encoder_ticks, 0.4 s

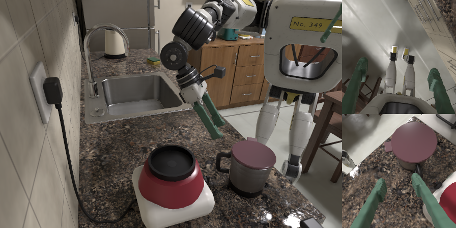R joints 124 13 -125 28 -72 67 13, 728 -229 1062, -9 55 -83, 99 16 0, 53. L joints 162 17 -85 120 -80 47 -160, 346 78 1281, 0 0 -100, 0 -100 0, 124. Torso joints 476. Camera 1308 -104 1438, -78 -38 -50, -45 89 2
3459,2195,627,2367,1226,2805,2199,53,3894,2240,1083,3415,1135,2588,225,124,476

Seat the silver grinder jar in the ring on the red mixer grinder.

3435,2133,471,2296,1421,2939,2346,53,3894,2240,1083,3415,1135,2588,224,124,476
